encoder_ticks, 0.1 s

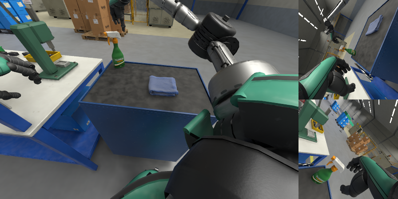R joints 108 47 -81 70 60 -67 22, 691 -348 267, 27 -22 -94, 96 0 28, 54, tips 15 13 124, 21 82 125, 4 81 125, -13 82 122, -28 83 109. L joints 134 60 -117 126 86 -29 0, 477 67 192, 50 -12 -86, -31 90 -31, 41, tips 15 -19 124, 21 -74 125, 4 -75 125, -13 -75 122, -28 -77 109. Torso joints 288. Camera 99 -53 384, 51 -47 -72, -63 -77 5
3277,2585,1132,2846,2731,1289,2302,54,15,13,124,21,82,125,4,81,125,-13,82,122,-28,83,109,3574,2732,720,3479,3022,1718,2044,41,15,-19,124,21,-74,125,4,-75,125,-13,-75,122,-28,-77,109,288

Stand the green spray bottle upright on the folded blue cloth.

3289,2446,1093,2654,2698,1320,2308,54,15,12,125,21,82,125,4,81,125,-13,82,122,-28,84,109,3573,2733,720,3479,3022,1719,2044,41,15,-18,124,21,-74,125,4,-75,125,-13,-74,122,-27,-77,109,288
